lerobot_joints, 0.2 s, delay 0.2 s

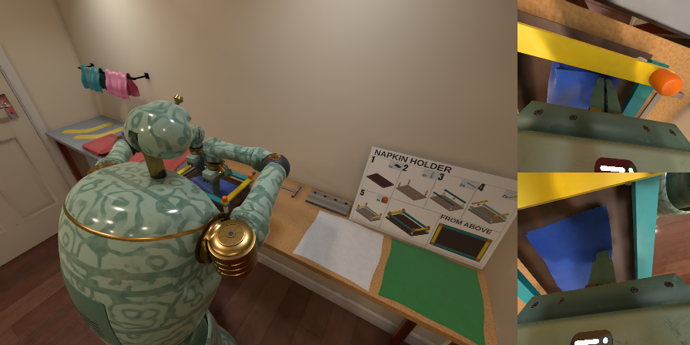R joints 112 -5 -95 85 132 -102 30, 442 105 42, -10 1 -100, -100 -1 10, 0. L joints 95 55 -76 111 123 -118 7, 522 265 38, 4 0 -100, 100 5 4, 2. Torso joints 173. Base. Camera -130 -466 687, 70 43 -57, 52 -85 0
{"right_j1.pos": 111.5, "right_j2.pos": -5.4, "right_j3.pos": -95.1, "right_j4.pos": 84.7, "right_j5.pos": 132.3, "right_j6.pos": -101.9, "right_j7.pos": 30.1, "right_grip.pos": 0, "left_j1.pos": 95.0, "left_j2.pos": 54.8, "left_j3.pos": -75.5, "left_j4.pos": 110.6, "left_j5.pos": 122.7, "left_j6.pos": -117.6, "left_j7.pos": 7.0, "left_grip.pos": 2, "t1.pos": 173.1, "forward.pos": 0.0, "left.pos": 0.0, "turn_left.pos": 0.0}

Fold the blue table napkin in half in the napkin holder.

{"right_j1.pos": 112.1, "right_j2.pos": -3.2, "right_j3.pos": -95.8, "right_j4.pos": 90.1, "right_j5.pos": 129.6, "right_j6.pos": -100.3, "right_j7.pos": 32.7, "right_grip.pos": 0, "left_j1.pos": 95.5, "left_j2.pos": 54.6, "left_j3.pos": -76.1, "left_j4.pos": 109.8, "left_j5.pos": 124.6, "left_j6.pos": -118.3, "left_j7.pos": 7.2, "left_grip.pos": 5, "t1.pos": 173.0, "forward.pos": 0.0, "left.pos": 0.0, "turn_left.pos": 0.0}
